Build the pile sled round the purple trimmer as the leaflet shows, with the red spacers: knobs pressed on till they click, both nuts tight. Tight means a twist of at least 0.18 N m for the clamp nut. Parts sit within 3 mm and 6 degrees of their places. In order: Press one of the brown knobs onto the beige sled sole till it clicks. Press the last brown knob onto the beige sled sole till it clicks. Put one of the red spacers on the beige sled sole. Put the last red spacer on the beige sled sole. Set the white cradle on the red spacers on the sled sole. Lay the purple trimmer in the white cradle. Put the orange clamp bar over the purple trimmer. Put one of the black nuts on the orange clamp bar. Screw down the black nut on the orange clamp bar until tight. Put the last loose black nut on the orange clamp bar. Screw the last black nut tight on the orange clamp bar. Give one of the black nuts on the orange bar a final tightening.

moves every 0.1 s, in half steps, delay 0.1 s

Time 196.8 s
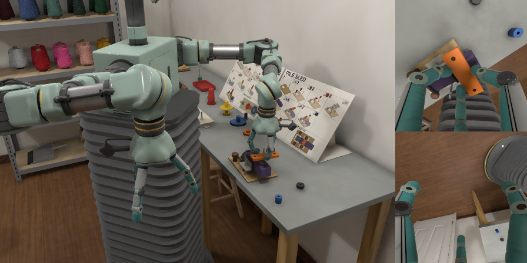C526 R470611405500600501537500593142t500418647i571541647m429541647e400561409 L552656522499600500523500403037t500528647i522486646m478487647e560580591

hold
L497496505
L494492514
L488484529498498501500
L478470557497494499500
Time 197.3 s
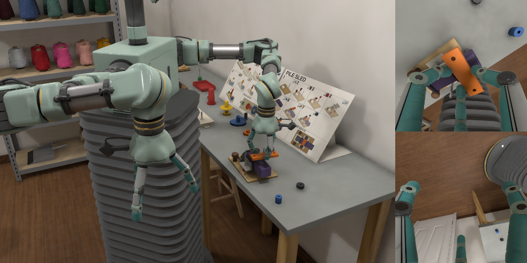C526 R470610405500600500537500593142t500418647i571541647m429541647e400561409 L551655524500600500523500403037t500528647i522486646m478487647e560579592

L471460580496490499500
L468468585496490499500
L471486576496492499500
L480508550
L490518528
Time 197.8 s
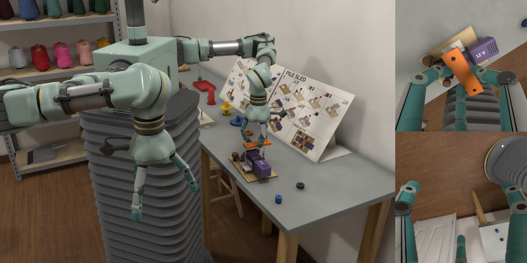C526 R470610405500600500537500593142t500418647i571541647m429541647e400561409 L546651538500600497529497404037t500528647i522486646m478487647e560577607

L495518512
hold
hold
hold
hold
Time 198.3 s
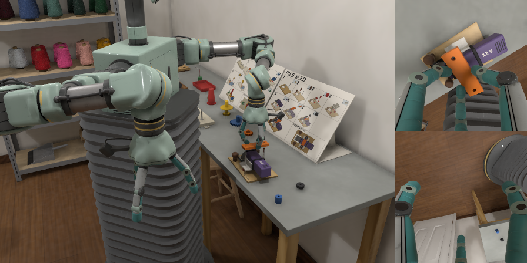C526 R470610405500600500537500593142t500418647i571541647m429541647e400561409 L546653539500600497529497404037t500528647i522486646m478487647e559579608

L499498503
hold
L500502500
L498506501
L498510501
L497510503
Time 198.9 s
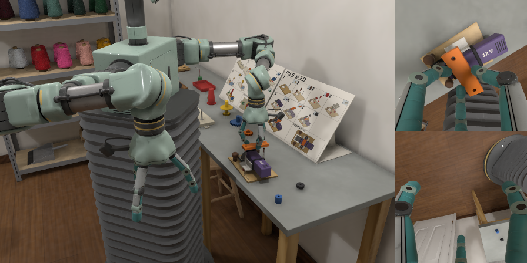C526 R470610405500600500537500593142t500418647i571541647m429541647e400561409 L546654539500600497529497404037t500528647i522486646m478487647e559580608

L499512503
L499512503
L499514503
L499512503
L499512503
